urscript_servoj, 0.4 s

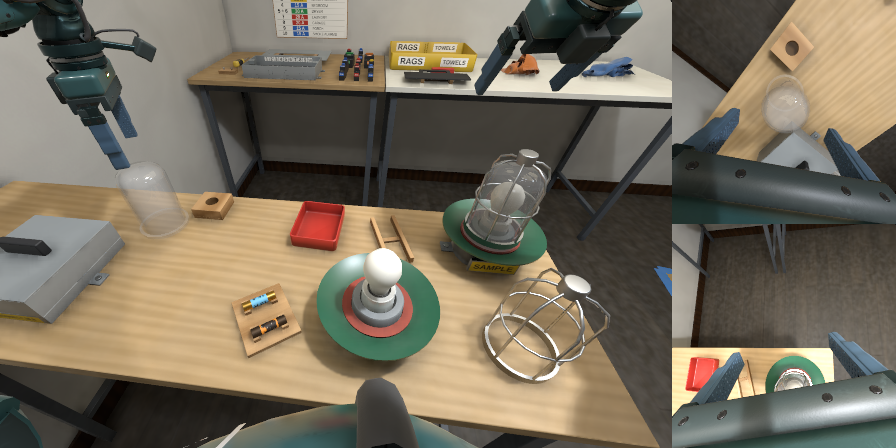R joints 95 34 -58 79 -110 98 26, 609 -206 274, 52 10 -85, 21 -98 2, 110. L joints 123 54 -117 69 -73 97 -48, 515 426 178, 0 0 -100, -87 -49 0, 110. Torso joints 330. Base. Head 7 42. Camera 112 11 405, 74 10 -67, 13 -99 0
servoj([1.6630, 0.5940, -1.0184, 1.3791, -1.9170, 1.7031, 0.4597]) # right
rq_move(0) # right
servoj([2.1399, 0.9423, -2.0353, 1.2126, -1.2732, 1.6938, -0.8414]) # left
rq_move(0) # left
set_torso([0.330])
set_base([0.000, 0.000, 0.0000])
set_head([0.1296, 0.7335])

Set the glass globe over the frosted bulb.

servoj([2.1243, 0.9520, -2.0360, 1.2302, -1.2755, 1.6776, -0.8335]) # left
